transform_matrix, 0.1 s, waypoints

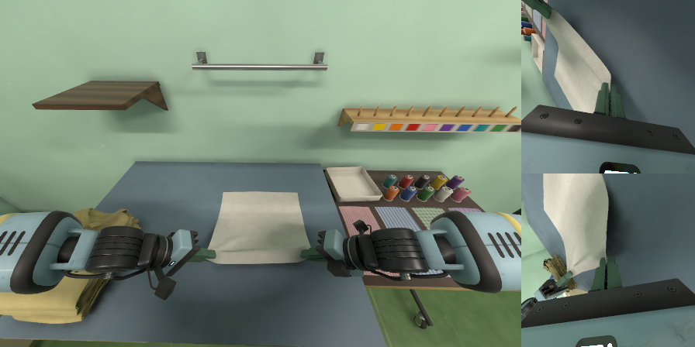R 379 -123 59, 26 61 -75, -29 -69 -66, 2. L 378 136 59, 25 -60 -76, -30 70 -65, 2. Base. Head 0 43. Camera 189 0 535, 73 0 -68, 0 -100 0
right matrix: 0.923 -0.288 0.257 0.379 -0.386 -0.693 0.609 -0.123 0.003 -0.661 -0.751 0.059; gripper: 0.002
left matrix: -0.920 -0.301 0.251 0.378 -0.392 0.697 -0.600 0.136 0.006 -0.651 -0.759 0.059; gripper: 0.002
base: 0.000 0.000 0.000
head: 0.001 0.751

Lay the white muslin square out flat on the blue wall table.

right matrix: 0.921 -0.303 0.245 0.358 -0.389 -0.665 0.638 -0.123 -0.031 -0.683 -0.730 0.043; gripper: 0.000
left matrix: -0.919 -0.312 0.240 0.357 -0.393 0.705 -0.591 0.136 0.015 -0.637 -0.770 0.042; gripper: 0.001
head: 0.013 0.756
